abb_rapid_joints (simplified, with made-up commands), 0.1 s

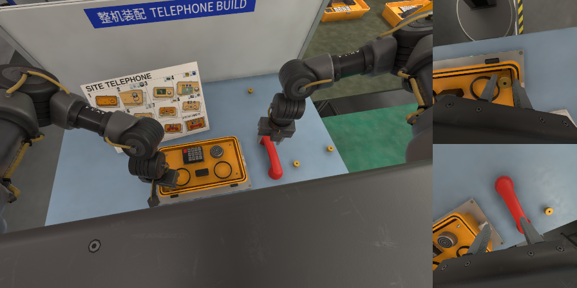R joints 83 38 -116 118 -65 -19 2, 400 -260 932, 0 0 -100, -26 -96 -1, 62. L joints 76 14 -121 123 -68 -30 -2, 310 136 894, -1 0 -100, 34 94 0, 34. Torso joints 884. Base. Camera 112 -11 1559, 44 -8 -90, -17 -99 0
T_ROB_R: MoveAbsJ [82.6,38.4,-115.6,118.5,-65.1,-19.4,2.4], v10, fine, tool0;
T_ROB_R: g_MoveTo 62.0;
T_ROB_L: MoveAbsJ [75.7,13.5,-121.0,123.2,-67.9,-29.7,-2.3], v10, fine, tool0;
T_ROB_L: g_MoveTo 33.6;
Set_torso [883.9];
Set_base [0.0,0.0,0.0];

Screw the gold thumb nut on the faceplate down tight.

T_ROB_R: MoveAbsJ [82.5,38.4,-115.6,118.4,-65.1,-19.4,2.3], v10, fine, tool0;
T_ROB_L: MoveAbsJ [74.9,14.0,-119.9,123.1,-69.0,-30.2,30.7], v50, fine, tool0;
T_ROB_L: g_MoveTo 33.0;
Set_base [-0.1,0.0,0.0];
